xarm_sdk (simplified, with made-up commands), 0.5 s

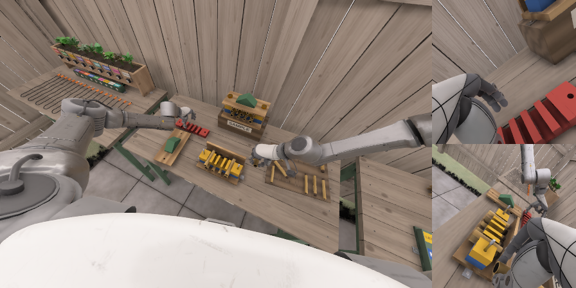R 454 -113 159, 1 4 -100, 30 95 4, 7, tips 16 34 134, 18 65 135, 7 49 68, -11 46 60. L 727 307 60, 3 -1 -100, -96 28 -4, 68, tips 12 -9 134, 25 -94 135, 7 -93 135, -11 -43 72. Base. Camera 127 14 771, 54 11 -83, 19 -98 0
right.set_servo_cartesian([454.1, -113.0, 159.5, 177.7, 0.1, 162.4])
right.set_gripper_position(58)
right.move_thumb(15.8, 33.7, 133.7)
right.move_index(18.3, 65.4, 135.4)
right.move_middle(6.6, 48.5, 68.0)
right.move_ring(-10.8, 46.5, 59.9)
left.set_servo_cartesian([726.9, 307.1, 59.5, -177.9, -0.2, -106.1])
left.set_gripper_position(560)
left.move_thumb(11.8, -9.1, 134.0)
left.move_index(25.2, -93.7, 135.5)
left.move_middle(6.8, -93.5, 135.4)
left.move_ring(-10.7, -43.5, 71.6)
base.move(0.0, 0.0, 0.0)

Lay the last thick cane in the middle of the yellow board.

right.set_servo_cartesian([432.9, 33.9, 162.5, 177.6, 0.0, 161.4])
right.set_gripper_position(0)
right.move_thumb(18.8, 55.2, 126.5)
right.move_index(20.7, 44.6, 127.3)
right.move_middle(6.6, 48.5, 67.9)
right.move_ring(-10.7, 45.9, 60.5)
left.set_servo_cartesian([726.7, 307.7, 59.6, -177.9, -0.1, -106.1])
left.set_gripper_position(559)
left.move_thumb(12.0, -8.7, 134.0)
left.move_index(25.2, -93.0, 135.5)
left.move_middle(6.9, -93.3, 135.4)
left.move_ring(-10.8, -43.5, 71.9)
base.move(0.0, -0.1, 0.0)
